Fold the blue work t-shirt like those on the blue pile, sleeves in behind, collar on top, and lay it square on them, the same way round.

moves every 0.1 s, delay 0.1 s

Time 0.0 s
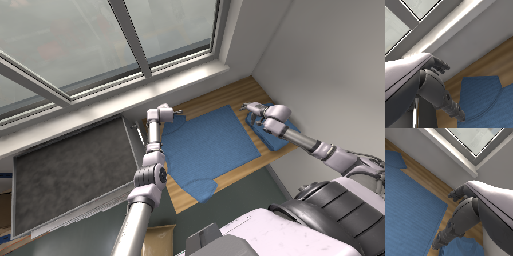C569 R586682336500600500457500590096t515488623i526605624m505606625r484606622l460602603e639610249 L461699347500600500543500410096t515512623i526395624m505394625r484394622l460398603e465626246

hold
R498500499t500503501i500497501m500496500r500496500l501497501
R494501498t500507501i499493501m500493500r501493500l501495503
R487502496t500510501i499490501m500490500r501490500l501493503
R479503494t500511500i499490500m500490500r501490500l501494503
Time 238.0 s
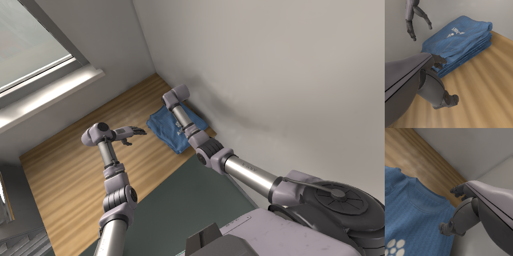C569 R470683357507600497429507570088t515519624i528620617m505623622r483620616l458611597e520631270 L413692299507599487427496431090t515481624i528376615m505376622r483387619l460396602e437638226

hold
hold
B501500500
B509498503
B524495507
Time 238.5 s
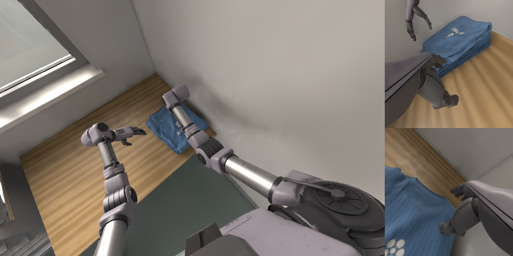C569 R470683356507600497429507570088t515519624i528620617m505623622r483620616l458611597e520631270 L413692299507599487427496431090t515481624i528376615m505376622r483387619l460396602e437638226

B538493512
B548491514
B549491515
B543492513
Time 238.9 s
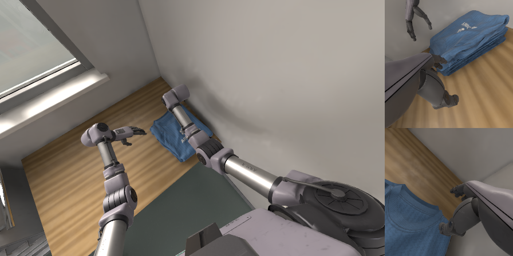C569 R470683357507600497429507570088t515519624i528620617m505623622r483620616l458611597e521631267 L413692299507599488427496431090t515481624i528376615m505376622r483387619l460396602e437638223

B531494510
B514497504
hold
hold
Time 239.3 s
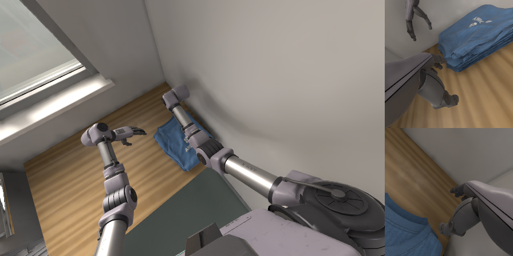C568 R470683357507600497429507570088t515519624i528620617m505623622r483620616l458611597e520631270 L413692299507599487427496431090t515481624i528376615m505376622r483387619l460396602e437638226

hold
hold
hold
hold
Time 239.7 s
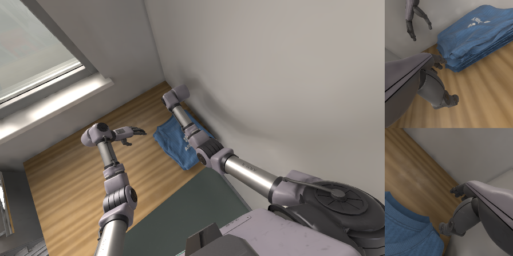C568 R470683357507600497429507570088t515519624i528620617m505623622r483620616l458611597e520631270 L413692299507599487427496431090t515481624i528376615m505376622r483387619l460396602e437638226

hold
hold
R501500500t500494500i498483508m500480503r502483505l502489508 L501499500t500511500i497527510m500520503r501510503l501504502
R502500499t500495500i498479508m500477503r502479505l503487509 L503498500i497530510m500524503r501514503l501506504
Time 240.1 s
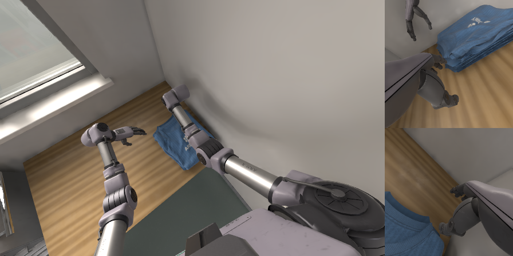C569 R470683357507600497429507570087t515519624i527620618m505622622r483620617l458611597e520631270 L413692299507599487427496431089t515481624i528377615m505377622r483387619l460396602e437638226

R503501498499501499500i498480506m500478502r502480504l503486508 L506496500501500499500i497527507m500522502r501515502l502508504
R505501498i499487501m500487500r501487501l502491505 L508495501502500499500t500503500m500513501r501512500l502507504
R506501498499501499500t500499500i499490500m500490500r501489500l502493503 L511493501502500499500i499508501m500510501r501510500
R508502497498502499500i499490500m500490500r501490500l501493503 L515492501502500499500i499506500m500510500r501510500l501505502
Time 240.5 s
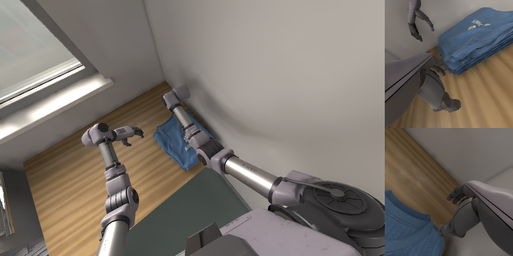C569 R472683356508600496430508571066t515514624i525594625m505595625r485595622l462595607e520631270 L416690299508599489427498431070t515492624i525409625m505405625r485406622l462405607e438639225

R509503496497502498500t500500501i499489500m500490500r501490500l502493502 L517492502503500498500t500496500i500503500m500500499r500505500l501506502
R509503497498502498500t500501500i499489500m500489500r501489500l502492501 L518493502503500498500t501485499i500507500m500501500r500504500l502507502
R508503498498502498500t500502500i500496500m500494500r500495500l502491500 L518494502504501498500t500501500i500501500m500503500
R509504498497503498500t500502500i500496500m500495500r500495500l501497500 L519495503504501498500t500505500m500506500r500502500
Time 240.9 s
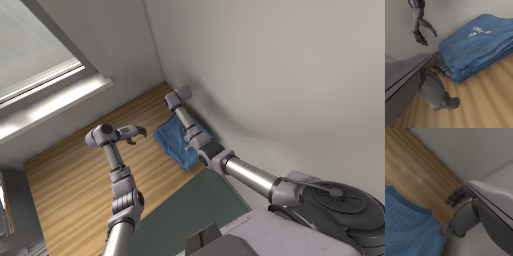C569 R476684354510599493432512573052t515514624i524581625m505582625r486581622l464583610e522633269 L424687300510599494427503432056t515484624i524416625m505409625r486413622l463413609e442642223

R507504498497503498500t500501500m500499500l501497500 L519496503503500498500
R506505499497502498500t501513498i499491499m500496499 L519497504503500498500m500502500
R505505500497501498500t500501500i500498500m500498500 L518499503503500498500
R505505501497501498500t500509499i500495500m500496500 L518499503504500498500
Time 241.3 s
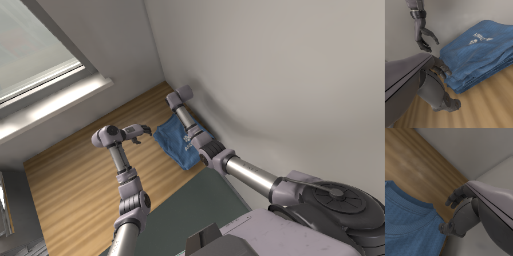C569 R479687353513598488436518574041t516521624i523575625m505578625r486578622l465579610e522633269 L432685302512599499427508432062t515491624i524415625m505414625r486414622l464414610e448644221

R504507502496500498500t499494501i500503501m500499501 L521501504504499498500
R504508502495500497500i500502500 L523504504504498498500
R504508502496500497500m500501500 L522506505504498498500
R502508501497500498500 L519507504504498498500
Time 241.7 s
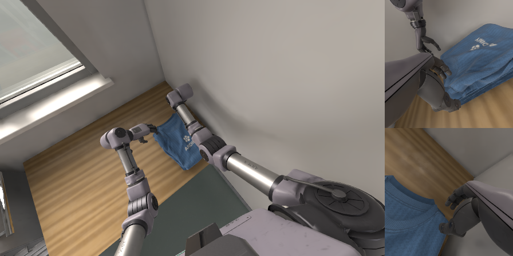C569 R481689354517597482437525573044t515517625i523576626m505577626r486578622l465579610e523631273 L441686304515599505429514431062t515492624i524415625m505415625r486414622l464414610e455646219

R501509499 L515509504
R501508499 L509511503502499499500
R500509499 L505512502
R500509499 L502514501
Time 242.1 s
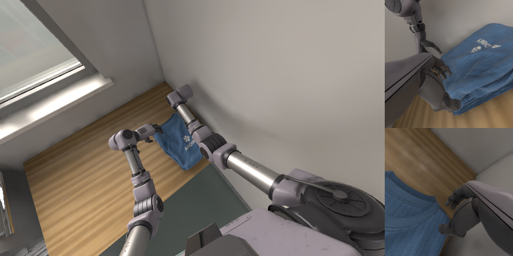C569 R482693354518596480437527573046t515516625i523577625m505577625r486578622l465579610e523629275 L447690305517598509430519431062t515492624i524415625m505415625r486414622l464414610e460647218

R500507500 L501514501501500500500
R500505500 L500511501
R500503500 L500509500
R500502500 L499505500
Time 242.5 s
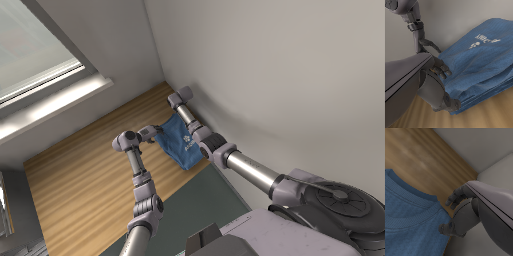C569 R481696354518596480437527573046t515516625i523577625m505577625r486578622l465579610e523629276 L447696306517598510430519431062t515492624i524415625m505415625r486414622l464414610e460648218

hold
R500500500
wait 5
R500500499
hold
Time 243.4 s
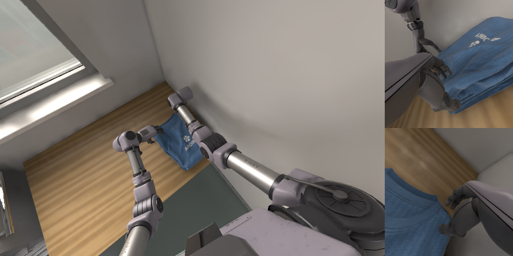C569 R481696354518596480437527573046t515516625i523577625m505577625r486578622l465579610e523629276 L447696306517598510430519431062t515492624i524415625m505415625r486414622l464414610e460648218

hold
hold
hold
R500502501 L501502500
R500504501 L501504500
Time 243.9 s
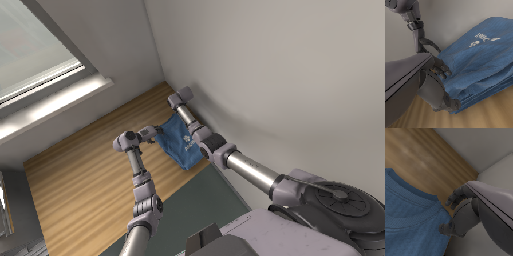C569 R481696353518596480437527573046t515516625i523577625m505577625r486578622l465579610e523629275 L447696306517598510430519431062t515492624i524415625m505415625r486414622l464414610e460648218

R500505501 L501505500
R500505500 L500505499
R500506500 L500506499
R499506501 L501506499499500500500
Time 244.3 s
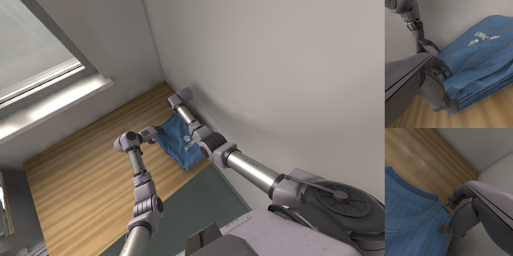C569 R481699354518596480437527573046t515516625i523577625m505577625r486578622l465579610e523629276 L447699306517598510430519431062t515492624i524415625m505415625r486414622l464414610e460648217

R499506501 L501506500
R500505501 L501505501
R500505501499500500500 L501505500
R500504501 L501504499
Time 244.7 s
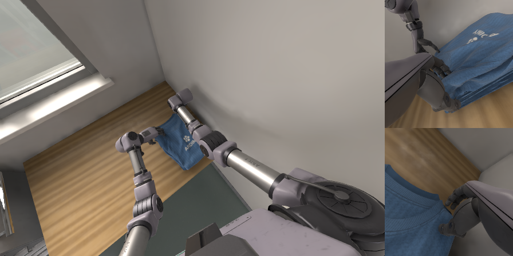C569 R481701354518596479437527573046t515516625i523577625m505577625r486578622l465579610e523628277 L448701306517598509430519431062t515492624i524415625m505415625r486414622l464414610e460647218

R500502501 L500502500
hold
R500501499i500502500
hold
hold
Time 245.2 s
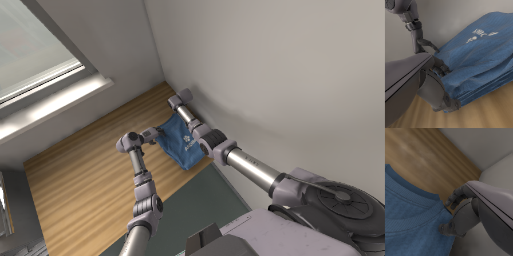C569 R481702354518596479437528572046t515516625i523576625m505577625r486578622l465579610e523626279 L448702305517598509430519431062t515492624i524415625m505415625r486414622l464414610e460647218

R501501498t500502500i500500501m500499500r500498500l500501500 Lt500498500i500502500m500501500r500501500l500501500
R502501496501501499500t500506500i500496500m500495500r500495500l501497500 Lt500495500i499505500m500505500r500505500l501504500
R502502495l501498500 Lt500495500
R502502496500500500500t500505500i499494500m500495500r500495500l501498500 L500501500t500495500i500505500m500505500r500505500l501504500
R502501498t500505500m500495500r500495500l500498500 Lt500496500i500505500m500505500r500505500l501504500
